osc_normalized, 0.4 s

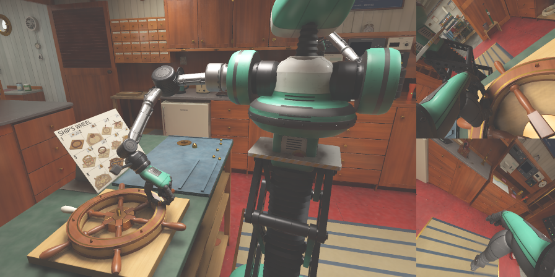R 596 14 471, 0 0 -100, 100 0 0, 96, tips 15 -12 123, 21 106 124, 4 106 125, -13 107 122, -28 104 102. L -305 381 67, 0 -4 -100, -20 98 -4, 3, tips 18 -34 106, 18 -59 107, 7 -45 63, -10 -43 56, -22 -42 51. Base. Camera -876 -70 558, 85 40 -34, 42 -91 -2

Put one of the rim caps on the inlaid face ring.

[0.000, 0.000, 0.000, 0.000, 0.000, 0.000, -1.00, 0.000, 0.000, 0.000, 0.000, 0.000, 0.000, 0.000, 0.000, 0.000, 0.000, 0.000, 0.000, 0.000, 0.000, 0.000, 0.000, 0.000, 0.000, 0.000, 0.000, 0.000, 0.90, 0.000, 0.039, 0.020, -0.004, -0.047, 0.018, 0.000, 0.000, 0.000, 0.000, 0.000, 0.000, 0.000, 0.000, 0.000, 0.000, 0.000, 0.000]
